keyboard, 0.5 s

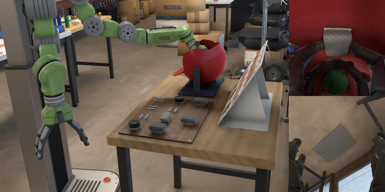R -292 534 968, 0 100 0, 88 0 47, 126, tips 18 -74 147, 18 74 147, -18 74 147, -18 -74 147. L 302 520 1653, 44 60 -67, -88 41 -22, 37, tips 18 27 146, 18 -26 146, -18 -5 142, -18 5 142. Base. Camera 629, -2 36 93, 100 6 0

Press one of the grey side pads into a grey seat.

L> a1 r1 w1 z7 thumb 0 34 12 index 1 -47 23 middle 0 -34 21 ring 0 34 21 B 0 0 0.1
